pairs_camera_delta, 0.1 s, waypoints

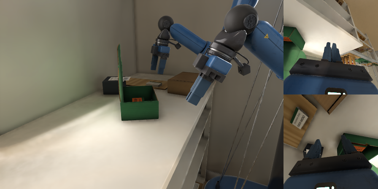R 78 -128 1007, -17 93 32, 41 36 -84, 67. L 140 11 537, -45 85 26, -2 28 -96, 6. Base. Camera 342, -3 -95 -32

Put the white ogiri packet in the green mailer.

R: position x=+4 y=-6 z=+45 rotation rx=-1.2 ry=+15.7 rz=+3.7 grip=+4 | L: position x=-1 y=+0 z=+0 grip=+2 | base forward=+0 left=+1 turn_left=+0.0
